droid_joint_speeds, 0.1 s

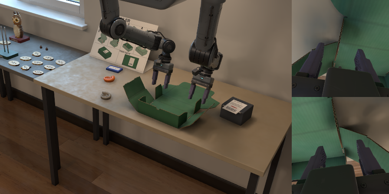R joints 2 -5 -9 66 -23 -91 33, 313 -115 88, -38 2 -92, -1 -100 -1, 62. L joints 3 -1 -14 66 -30 -82 43, 339 116 82, -24 -1 -97, -1 -100 2, 62. Torso joints 749. Base. Camera -1133 -727 973, 73 46 -50, 55 -83 5

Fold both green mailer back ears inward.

[0.10, 0.01, -0.05, -0.20, 0.04, 0.13, -0.01, 0.34, 0.12, 0.00, -0.02, -0.24, 0.04, 0.13, -0.06, 0.34, 0.000, 0.000, 0.000, 0.00]
